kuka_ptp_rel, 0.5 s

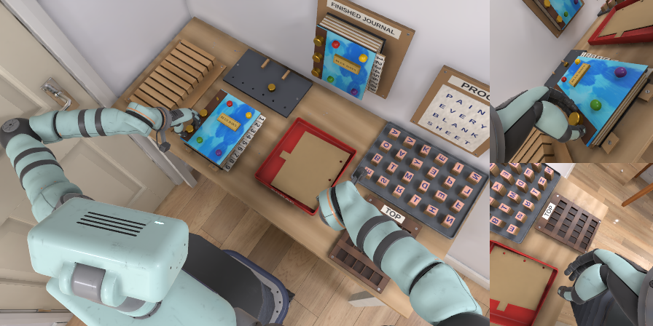R joints 134 74 -126 132 -87 59 -15, 393 -160 162, 29 64 -71, -28 -65 -71, 20, tips 13 23 104, 20 56 105, 5 56 105. L joints 27 83 -30 133 70 -69 68, 420 283 62, -1 0 -100, -97 22 1, 26, tips 13 -20 104, 20 -59 105, 6 -59 105. Torso joints 241. Base. Camera 163 -223 1029, 24 29 -92, 54 -83 -12

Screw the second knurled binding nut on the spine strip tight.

R: PTP_REL {A1 0.14, A2 0.05, A3 0.00, A4 0.24, A5 -0.11, A6 0.01, A7 0.26}
R: GRIP(20.3)
L: PTP_REL {A1 15.78, A2 -13.78, A3 -13.20, A4 1.22, A5 15.78, A6 -58.14, A7 75.22}
L: GRIP(16.8)
L: SET_thumb({thumb_x 0.1, thumb_y -3.9, thumb_z 0.0})
L: SET_index({index_x 0.0, index_y 4.1, index_z 0.0})
L: SET_middle({middle_x -0.1, middle_y 4.5, middle_z 0.0})
